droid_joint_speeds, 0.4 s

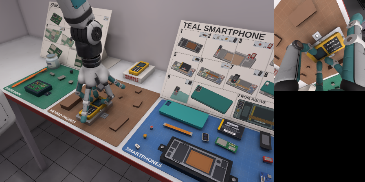R joints 16 37 124 0 19 -90, 459 -112 36, 0 0 -100, 28 96 0, 31, tips 0 -24 134, 109 -35 133, 13 19 133, -14 19 133, -108 -35 134. Torso joints 693. Camera -36 -399 472, 78 22 -58, 26 -96 -1

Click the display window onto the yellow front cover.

[0.00, -0.04, 0.01, 0.00, 0.02, 0.00, 0.72, 0.000, -0.019, -0.001, 0.000, 0.000, 0.000, 0.011, 0.017, -0.001, -0.011, 0.016, -0.001, 0.000, 0.000, 0.002, 0.001]
